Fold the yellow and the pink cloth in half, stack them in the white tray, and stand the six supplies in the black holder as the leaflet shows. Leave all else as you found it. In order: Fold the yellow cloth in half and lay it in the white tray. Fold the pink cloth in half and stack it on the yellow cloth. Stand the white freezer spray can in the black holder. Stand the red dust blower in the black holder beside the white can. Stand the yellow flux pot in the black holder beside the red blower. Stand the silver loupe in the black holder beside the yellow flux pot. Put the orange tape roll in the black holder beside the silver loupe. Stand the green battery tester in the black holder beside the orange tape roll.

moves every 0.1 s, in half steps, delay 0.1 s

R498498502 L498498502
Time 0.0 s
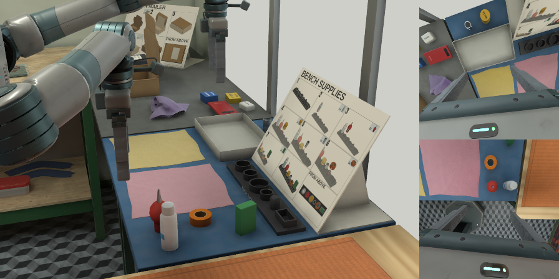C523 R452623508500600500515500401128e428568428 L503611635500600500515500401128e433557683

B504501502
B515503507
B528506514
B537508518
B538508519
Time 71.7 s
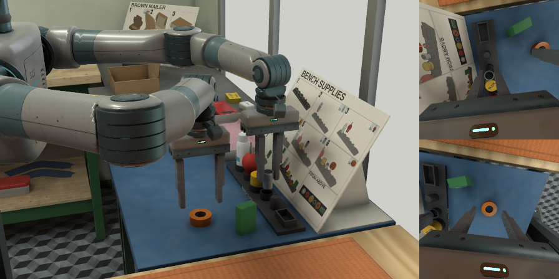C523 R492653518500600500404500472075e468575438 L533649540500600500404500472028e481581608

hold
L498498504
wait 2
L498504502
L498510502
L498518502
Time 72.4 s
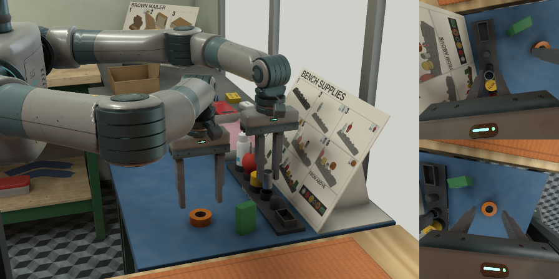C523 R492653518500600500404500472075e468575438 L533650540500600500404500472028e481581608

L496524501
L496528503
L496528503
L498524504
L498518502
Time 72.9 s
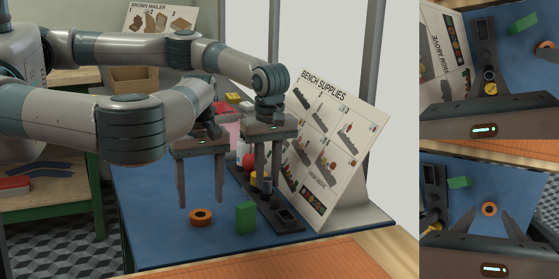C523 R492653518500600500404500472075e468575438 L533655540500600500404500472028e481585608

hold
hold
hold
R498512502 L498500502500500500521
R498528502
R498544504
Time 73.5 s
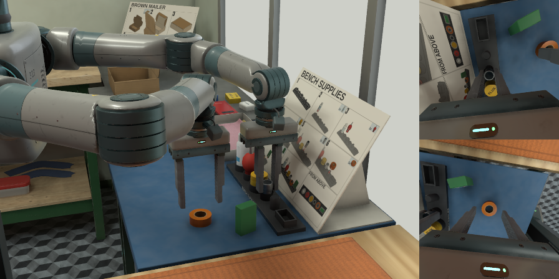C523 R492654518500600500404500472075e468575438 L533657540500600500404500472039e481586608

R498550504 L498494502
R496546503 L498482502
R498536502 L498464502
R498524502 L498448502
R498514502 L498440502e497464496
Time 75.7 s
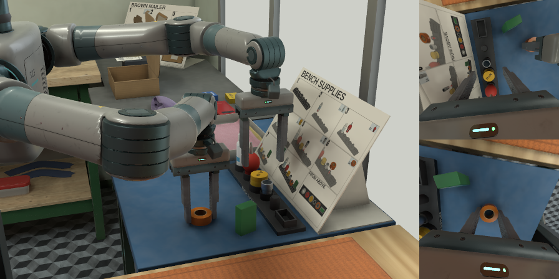C523 R492663519500600500404500471050e469580438 L529638545500600500404500472080e481575616

R561446514e517470526 L441386571500500500500
R588446521 L441384571
R612448526 L445392568
R622454527 L450402562
R627460528 L459420549
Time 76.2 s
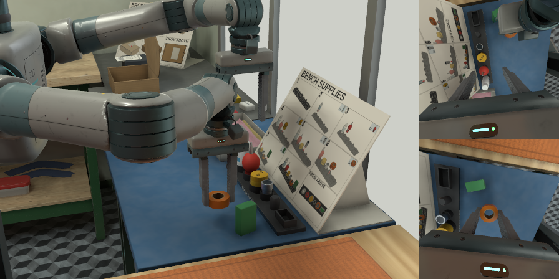C523 R505653521499600500404499471050e472575444 L518616558501600500404501471080e479562633

R629468529 L467440538
R622480528e542494582 L477460523
R610494526 L486476516
R580504520
R549512512 L495492505
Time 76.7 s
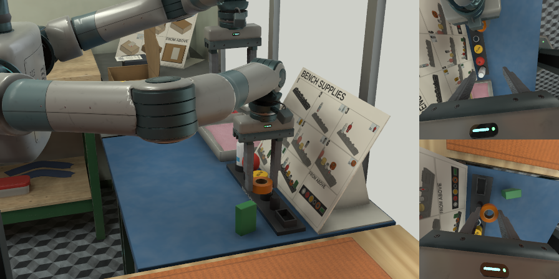C523 R530648526499600500404499472050e480573458 L512605565500600500404500472080e476556640

R522516505
R508514501
R502512502
hold
R498504502
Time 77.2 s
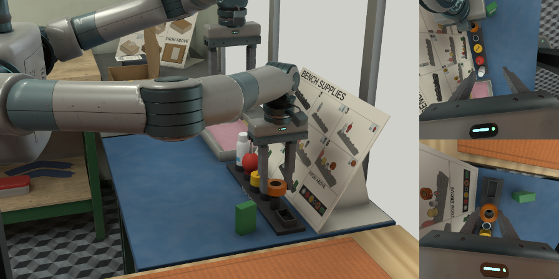C523 R536650528500600500404500471050e482575462 L512604565500600500404500472080e476555640

hold
hold
hold
R498506502
R498516502
R498526502
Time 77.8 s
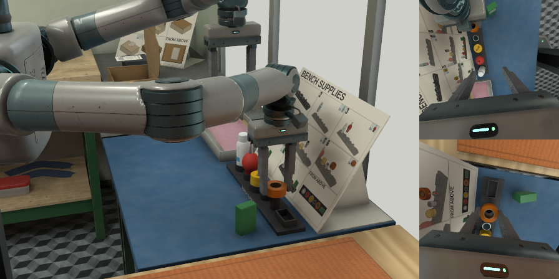C523 R536651528500600500404500471050e482576462 L512604565500600500404500472080e476555640

R498534502
R498540502
R496540501
R498532500
R498524500
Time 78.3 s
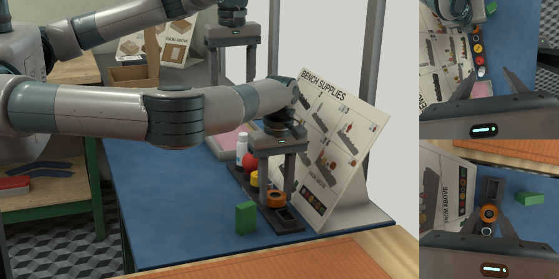C523 R536658528500600500404500472050e483580463 L512604565500600500404500472080e476555640

hold
hold
R498500502
hold
hold
R498498502500500500521
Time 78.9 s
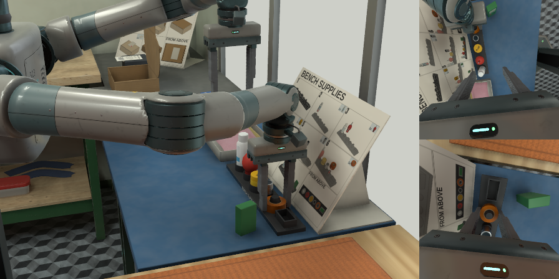C523 R536662528500600500404500472050e483581463 L512604565500600500404500472080e476555640

R498494502
R498480502
R496460501500498500500
R494434497500490500500
R489414491500484500500
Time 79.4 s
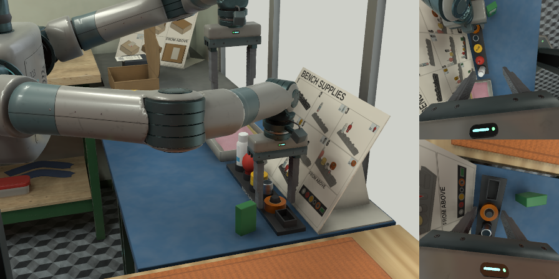C523 R536658528500600500404500471071e482580463 L512604565500600500404500472080e476555640

R479404477500480500500
R464408463500478500500
R447430445500476500500
R434456429500474500497
R431484425500476500500e452494417
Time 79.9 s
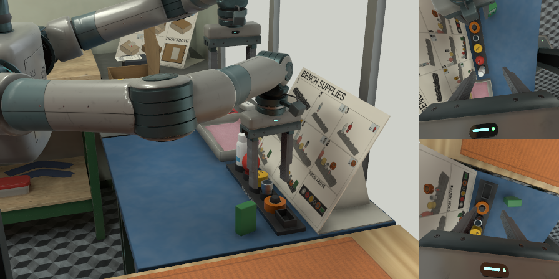C523 R530642521500600500410501457071e479572456 L512604566500600500404500472080e476555640

R433504427500478502500e455504426
R445514443498482502500e463504443
R457516456498486502500
R473512474
R484508484
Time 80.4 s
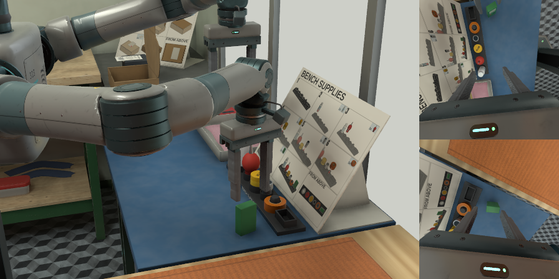C523 R519643509500600500416500446068e470572441 L512604565500600500404500472080e476555640

R491504493500498500500
R494500497
hold
hold
hold
R498514502500498500500
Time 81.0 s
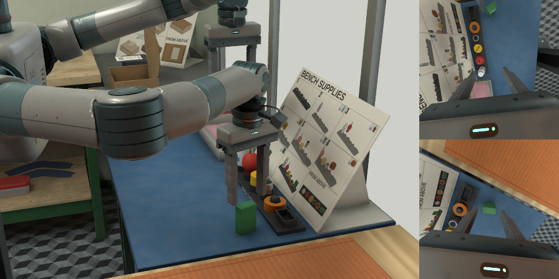C523 R518644507500600500417500444068e468572438 L512604565500600500404500472080e476555640

R496530501
R496548501
R496556501500498500500
R496552501
R498542502500498500500
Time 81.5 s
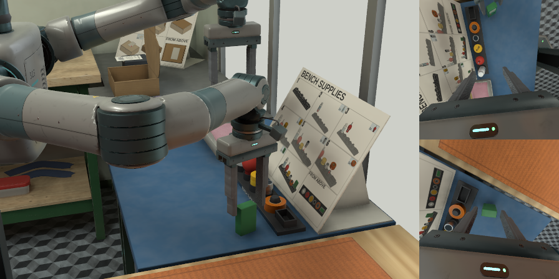C523 R518652507500600500418500443068e468576438 L512604565500600500404500472080e476555640

R498528502
R498516502
hold
hold
hold
